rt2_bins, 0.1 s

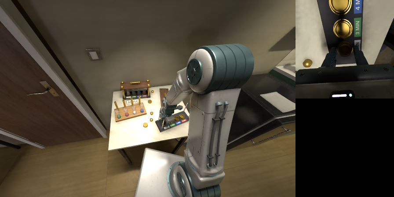R 376 122 40, 0 -1 -100, -82 -57 1, 43. Base. Head 13 48. Camera 1 167 693, 65 15 -74, 22 -98 0

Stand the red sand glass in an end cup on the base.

0 128 128 140 128 128 128 154 128 128 128 128 128
